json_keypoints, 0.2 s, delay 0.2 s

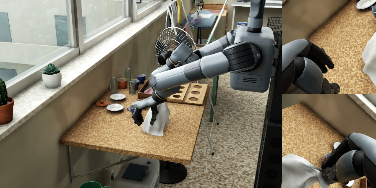R 457 141 170, 0 3 -100, 100 8 0, 0, tips 16 41 124, 24 52 125, 6 52 125, -13 48 121. L 460 332 103, 0 -2 -100, -100 4 0, 32, tips 17 -22 124, 26 -70 125, 6 -71 125, -15 -71 121. Base. Camera 91 1618 794, 27 -88 -39, -96 -29 0
{"right": {"points": [457.1, 137.4, 290.0, 446.8, 140.1, 170.0, 466.8, 141.6, 170.0], "thumb": [15.6, 40.9, 123.8], "index": [23.9, 52.0, 125.4], "middle": [5.6, 52.0, 124.6], "ring": [-12.6, 47.6, 121.0]}, "left": {"points": [459.8, 334.7, 222.5, 433.7, 332.7, 102.5, 485.6, 330.7, 102.5], "thumb": [16.9, -22.3, 123.7], "index": [25.6, -70.4, 124.9], "middle": [5.6, -71.1, 124.6], "ring": [-14.7, -70.6, 121.2]}, "base": [0.0, 0.0, 0.000]}

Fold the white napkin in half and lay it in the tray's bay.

{"right": {"points": [446.9, 151.1, 340.9, 436.4, 153.7, 221.0, 456.3, 155.2, 220.9], "thumb": [21.9, 75.3, 106.1], "index": [22.0, 31.3, 115.6], "middle": [5.6, 41.1, 118.8], "ring": [-12.7, 48.3, 120.9]}, "left": {"points": [459.6, 334.4, 223.1, 433.3, 332.4, 103.1, 485.7, 330.3, 103.1], "thumb": [17.0, -22.3, 123.7], "index": [25.7, -70.3, 124.9], "ring": [-15.1, -70.8, 121.3]}}
